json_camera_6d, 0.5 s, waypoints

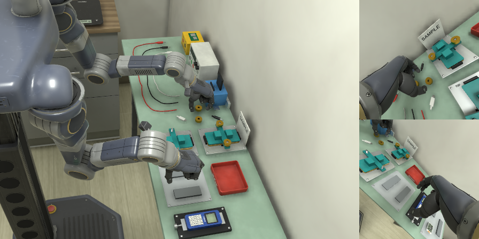R 6 167 1165, -9 69 72, 88 -28 38, 62, tips 15 8 124, 23 85 125, 7 85 125, -10 40 66, -22 39 60. L 79 -43 1481, -9 69 72, -97 10 -22, 28, tips 15 -17 125, 15 -76 126, 6 -44 74, -10 -41 66, -21 -40 60. Base. Camera 1957, 9 -69 -72
{"right": {"position": [0.006, 0.167, 1.165], "rotation": [-0.468, -0.670, 0.576, 0.879, -0.285, 0.382], "gripper": 0.062, "thumb": [0.015, 0.008, 0.124], "index": [0.023, 0.085, 0.125], "middle": [0.007, 0.085, 0.125], "ring": [-0.010, 0.040, 0.066], "little": [-0.022, 0.039, 0.060]}, "left": {"position": [0.079, -0.043, 1.481], "rotation": [0.219, 0.722, -0.656, -0.971, 0.098, -0.217], "gripper": 0.028, "thumb": [0.015, -0.017, 0.125], "index": [0.015, -0.076, 0.126], "middle": [0.006, -0.044, 0.074], "ring": [-0.010, -0.041, 0.066], "little": [-0.021, -0.040, 0.060]}, "base": [0.000, 0.000, 0.000]}

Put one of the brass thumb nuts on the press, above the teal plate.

{"right": {"position": [0.006, 0.167, 1.165], "rotation": [-0.468, -0.670, 0.577, 0.879, -0.285, 0.383], "gripper": 0.062, "thumb": [0.015, 0.008, 0.124], "index": [0.023, 0.085, 0.125], "middle": [0.007, 0.085, 0.125], "ring": [-0.010, 0.040, 0.065], "little": [-0.021, 0.039, 0.060]}, "left": {"position": [0.074, -0.002, 1.523], "rotation": [0.225, 0.724, -0.652, -0.969, 0.100, -0.224], "gripper": 0.026, "thumb": [0.015, -0.018, 0.125], "index": [0.015, -0.075, 0.126], "middle": [0.006, -0.043, 0.074], "ring": [-0.010, -0.041, 0.066], "little": [-0.021, -0.039, 0.060]}, "base": [0.000, 0.000, 0.000]}
